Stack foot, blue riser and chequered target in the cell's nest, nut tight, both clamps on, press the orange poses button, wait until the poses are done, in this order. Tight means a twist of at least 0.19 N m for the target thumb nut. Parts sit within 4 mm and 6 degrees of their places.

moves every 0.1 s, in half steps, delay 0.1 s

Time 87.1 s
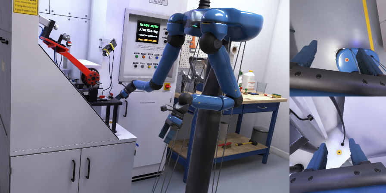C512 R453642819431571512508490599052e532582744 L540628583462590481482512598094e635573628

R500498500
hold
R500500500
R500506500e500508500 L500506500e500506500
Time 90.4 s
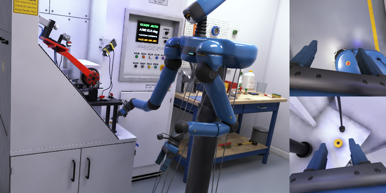C512 R454681820431571514519500598052e532619744 L540665584462590481482512598094e635611628

hold
hold
hold
hold
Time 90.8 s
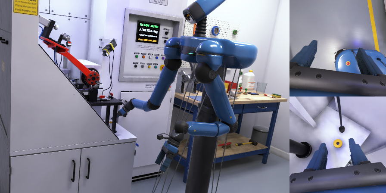C512 R454680820431571514519500598052e532619744 L540665583462590481482512598094e635611628

R500502500
hold
hold
hold
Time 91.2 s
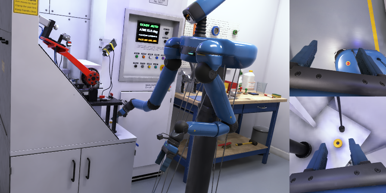C512 R454681820431571514519500598052e532619744 L540665583462590481482512598094e635611628

R486516502
R472532504498500500500
R470534504
R476526504
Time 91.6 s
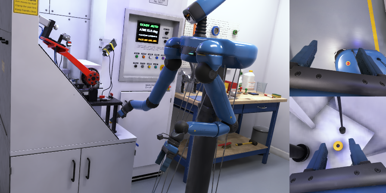C512 R450685820431571513519501598052e530617747 L540665583462590481482512598094e635611628

R488514502
hold
hold
R500498498500500500460
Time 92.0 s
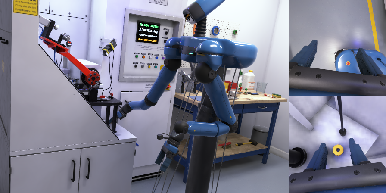C512 R448688821431571513519501598052e526615750 L540665583462590481482512598094e635611628

R500500500500500500460
R500500500500500500460
R500500500500500500460
R500500500500500500465
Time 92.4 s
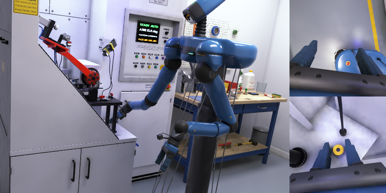C512 R448688821431571513519501598025e527615750 L540665584462590481482512598094e635611628

hold
R500498500
R500492500
R500484500
